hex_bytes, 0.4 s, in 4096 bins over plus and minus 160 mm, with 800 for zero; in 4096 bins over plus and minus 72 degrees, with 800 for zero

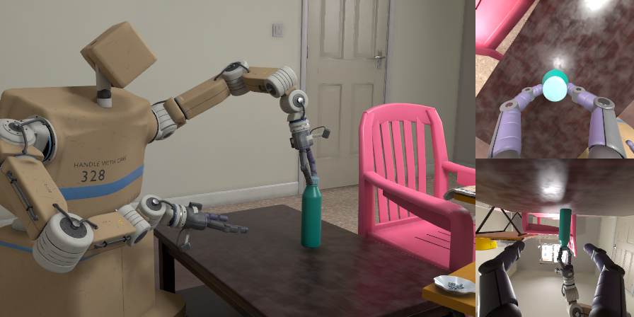R -14 401 1283, 86 26 44, -46 0 89, 99, tips 0 -58 146, 0 58 147. L 222 319 1468, 24 97 -9, -35 0 -94, 32, tips 0 25 145, 0 -23 146. Camera 919, 0 17 98, 100 0 0

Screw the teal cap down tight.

80080080080080080035B8008008008008008007D67F28998127FE7A9DDE800800800800800800
